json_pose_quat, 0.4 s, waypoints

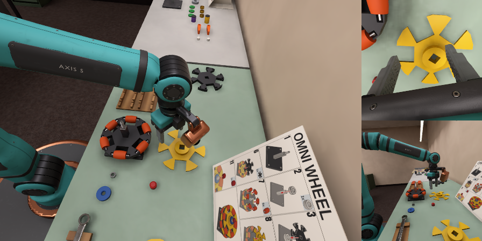R 577 68 80, 0 0 -100, 74 67 0, 70. Camera 590 -260 581, 3 60 -80, 100 2 5
{"arm": {"position": [0.577, 0.068, 0.080], "rotation": [0.003, -0.404, -0.915, 0.000], "gripper": 0.070}}

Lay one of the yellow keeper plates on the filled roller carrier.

{"arm": {"position": [0.617, 0.051, 0.046], "rotation": [-0.002, -0.343, -0.939, 0.000]}}
